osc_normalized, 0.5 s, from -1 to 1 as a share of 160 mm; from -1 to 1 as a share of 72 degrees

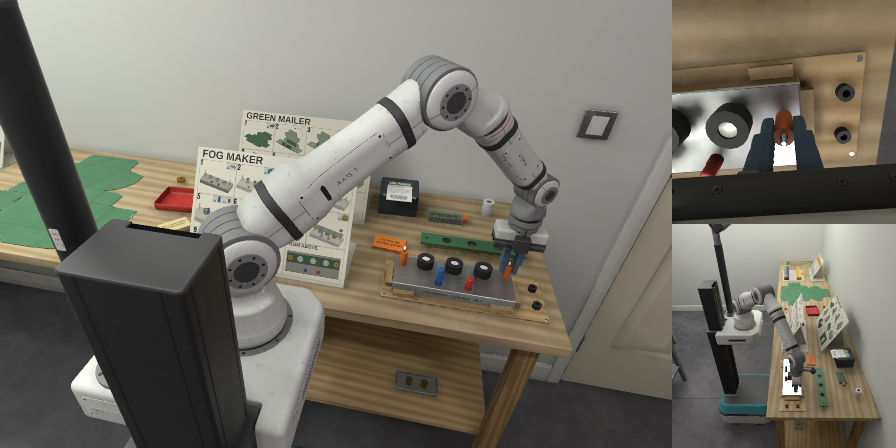R 419 -519 75, 0 0 -100, 0 -100 0, 17. Base. Camera -433 -248 734, 81 15 -57, 20 -98 3

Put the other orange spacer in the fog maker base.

[0.000, 0.000, -0.045, 0.000, 0.000, 0.000, 0.52, 0.000, 0.000, 0.000]
